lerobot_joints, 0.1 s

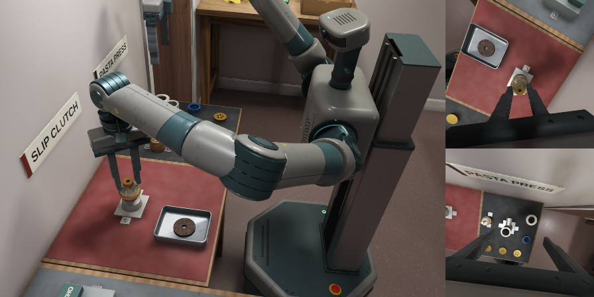R joints 140 5 -121 58 144 -100 44, 613 -38 252, 0 0 -100, 0 -100 0, 128. L joints 135 46 -124 86 119 -94 154, 610 383 96, 0 0 -100, 84 54 0, 37. Torso joints 447. Base. Camera 330 1034 770, 5 -77 -64, -99 -10 4
{"right_j1.pos": 140.2, "right_j2.pos": 5.3, "right_j3.pos": -121.0, "right_j4.pos": 58.4, "right_j5.pos": 143.5, "right_j6.pos": -99.8, "right_j7.pos": 43.6, "right_grip.pos": 100, "left_j1.pos": 134.9, "left_j2.pos": 46.5, "left_j3.pos": -123.7, "left_j4.pos": 85.9, "left_j5.pos": 119.0, "left_j6.pos": -93.9, "left_j7.pos": 154.2, "left_grip.pos": 29, "t1.pos": 447.0, "forward.pos": 0.0, "left.pos": 0.0, "turn_left.pos": 0.0}

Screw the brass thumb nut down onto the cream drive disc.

{"right_j1.pos": 140.2, "right_j2.pos": 5.2, "right_j3.pos": -121.0, "right_j4.pos": 58.4, "right_j5.pos": 143.5, "right_j6.pos": -99.8, "right_j7.pos": 43.6, "right_grip.pos": 100, "left_j1.pos": 135.1, "left_j2.pos": 46.4, "left_j3.pos": -124.0, "left_j4.pos": 86.0, "left_j5.pos": 119.0, "left_j6.pos": -93.6, "left_j7.pos": 156.2, "left_grip.pos": 29, "t1.pos": 447.0, "forward.pos": 0.0, "left.pos": 0.1, "turn_left.pos": 0.0}
